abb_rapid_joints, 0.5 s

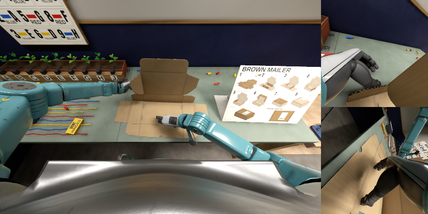R joints 15 31 -52 120 23 -54 -28, 353 -45 15, 45 -2 -89, 16 99 6, 96, tips 12 -12 121, 21 99 125, 4 106 125. L joints 71 34 -111 65 9 19 147, 549 103 51, -14 -86 -49, -98 5 19, 33, tips 4 -17 125, 21 -65 126, 4 -65 125. Torso joints 473. Base. Head 0 57. Camera 93 -1 566, 54 0 -84, 0 -100 0
T_ROB_R: MoveAbsJ [14.7,31.4,-52.4,119.7,22.8,-53.7,-28.2], vmax, fine, tool0;
T_ROB_R: g_MoveTo 96.0;
T_ROB_R: Set_thumb [12.3,-12.1,121.4];
T_ROB_R: Set_index [21.4,99.2,125.5];
T_ROB_R: Set_middle [4.1,106.4,125.3];
T_ROB_L: MoveAbsJ [71.2,34.4,-110.9,65.3,8.9,18.6,146.7], vmax, fine, tool0;
T_ROB_L: g_MoveTo 33.1;
T_ROB_L: Set_thumb [4.2,-16.5,124.7];
T_ROB_L: Set_index [20.9,-64.5,125.5];
T_ROB_L: Set_middle [4.2,-64.6,125.4];
Set_torso [472.6];
Set_base [0.0,0.0,0.0];
Set_head [0.1,57.2];

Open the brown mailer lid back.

T_ROB_R: MoveAbsJ [15.9,31.1,-52.9,116.9,25.7,-54.1,-28.9], vmax, fine, tool0;
T_ROB_R: g_MoveTo 85.0;
T_ROB_R: Set_thumb [20.6,-7.7,122.4];
T_ROB_R: Set_index [24.4,90.2,127.5];
T_ROB_R: Set_middle [4.0,106.3,125.3];
T_ROB_L: MoveAbsJ [70.8,32.4,-111.0,61.3,9.1,20.1,147.0], vmax, fine, tool0;
T_ROB_L: g_MoveTo 20.5;
T_ROB_L: Set_thumb [16.5,-29.7,124.8];
T_ROB_L: Set_index [20.7,-64.3,125.5];
T_ROB_L: Set_middle [4.2,-64.8,125.5];
Set_base [0.0,-0.1,0.0];
